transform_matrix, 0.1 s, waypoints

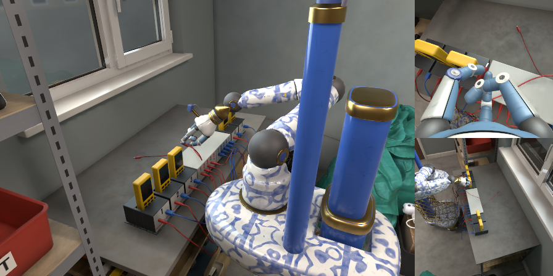R 435 -152 954, 69 32 -65, 0 -90 -44, 11, tips 0 -7 143, -18 -10 95, -5 12 146. Base. Camera -123 696 1501, 42 -78 -47, -89 -46 -4
matrix: 0.721 0.004 0.693 0.435 -0.298 -0.900 0.317 -0.152 0.625 -0.435 -0.648 0.954; gripper: 0.011; thumb: 0.000 -0.007 0.143; index: -0.018 -0.010 0.095; middle: -0.005 0.012 0.146
base: 0.000 0.000 0.000

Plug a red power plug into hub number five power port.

matrix: 0.714 0.169 0.679 0.433 -0.298 -0.804 0.514 -0.127 0.633 -0.570 -0.524 0.968; gripper: 0.000; thumb: 0.000 0.004 0.136; index: -0.018 -0.010 0.096; middle: 0.002 -0.006 0.139
